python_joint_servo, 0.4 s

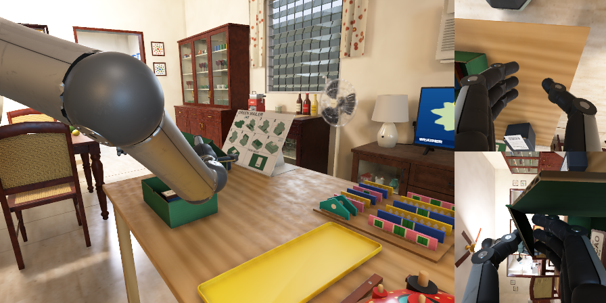R joints 65 53 -110 92 33 32 -113, 588 -89 215, 37 93 4, 11 0 -99, 12, tips 0 -18 146, 23 12 146, 0 12 146, -23 12 146. L joints 106 60 -116 119 -71 3 57, 446 286 169, 1 -9 -100, 1 100 -9, 34, tips 0 26 145, 23 -25 147, 0 -25 147, -23 -25 147. Torso joints 773. Base. Camera 214 -800 411, 54 80 -25, 82 -57 -4
right.servo_j([1.129, 0.920, -1.924, 1.599, 0.585, 0.554, -1.974])
right.gripper.move(0.012)
right.move_thumb(0.000, -0.018, 0.146)
right.move_index(0.023, 0.012, 0.146)
right.move_middle(0.000, 0.012, 0.146)
right.move_ring(-0.023, 0.012, 0.146)
left.servo_j([1.847, 1.055, -2.020, 2.085, -1.241, 0.057, 0.997])
left.gripper.move(0.034)
left.move_thumb(0.000, 0.026, 0.145)
left.move_index(0.023, -0.025, 0.147)
left.move_middle(0.000, -0.025, 0.147)
left.move_ring(-0.023, -0.025, 0.147)
torso.move(0.773)
base.move(0.000, 0.000, 0.000)

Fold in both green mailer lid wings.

right.servo_j([1.094, 0.884, -1.914, 1.536, 0.600, 0.576, -1.966])
right.gripper.move(0.001)
right.move_thumb(0.000, -0.013, 0.145)
right.move_index(0.023, 0.013, 0.147)
right.move_middle(0.000, 0.013, 0.147)
right.move_ring(-0.023, 0.013, 0.147)
left.servo_j([1.847, 1.054, -2.020, 2.084, -1.242, 0.058, 0.997])
left.gripper.move(0.033)
left.move_middle(0.000, -0.024, 0.147)
left.move_ring(-0.023, -0.024, 0.147)
